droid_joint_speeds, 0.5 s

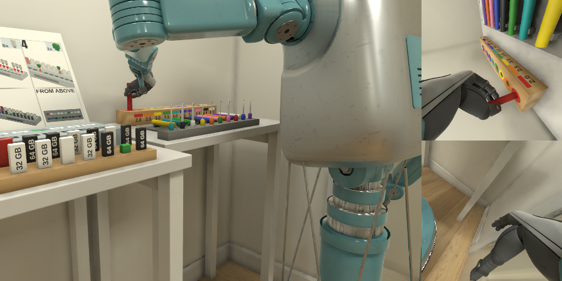R joints -31 10 0 78 -26 4 35, 151 -290 422, 1 0 -100, 100 1 1, 96, tips 15 -12 123, 21 106 124, 4 106 125. L joints 60 82 -58 115 52 -21 -37, 592 367 902, 79 29 -54, -35 94 -1, 11, tips 15 -34 124, 24 -59 125, 7 -60 125. Torso joints 199. Base. Camera -417 802 962, 78 -59 -19, -60 -80 2

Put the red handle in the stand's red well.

[0.00, 0.00, 0.00, 0.00, 0.00, 0.00, 0.00, 0.00, 0.000, 0.000, 0.000, 0.000, 0.000, 0.000, 0.000, 0.000, 0.000, -0.09, -0.03, 0.00, -0.03, -0.15, 0.06, 0.09, 1.00, 0.000, 0.000, 0.000, 0.000, 0.000, 0.000, 0.000, 0.000, 0.000, 0.000, 0.000, 0.000, 0.000]
